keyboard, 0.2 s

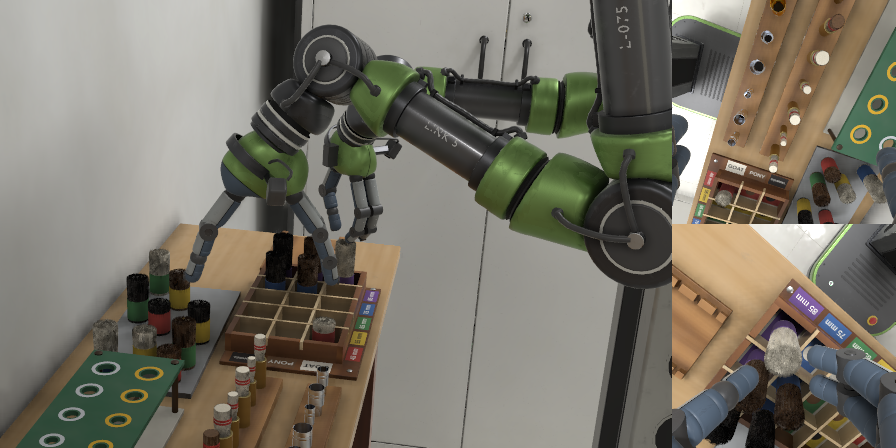R 44 559 1460, 0 100 0, 59 0 -81, 34, tips 0 -27 146, 12 25 146, -12 25 146. L -57 452 1043, 0 100 0, -99 0 -13, 126, tips 0 75 145, 12 -74 147, -12 -74 147. Base. Camera 675, 2 36 93, 100 -5 0

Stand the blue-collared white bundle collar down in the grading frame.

R> a9 s9 x1
